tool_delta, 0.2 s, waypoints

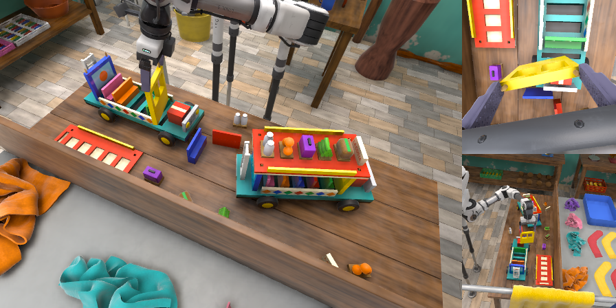R -177 446 559, -22 98 2, 15 1 99, 102. Base. Camera 721, 5 82 57, 100 -6 0

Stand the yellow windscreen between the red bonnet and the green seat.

R501530504496500517490 B500500500
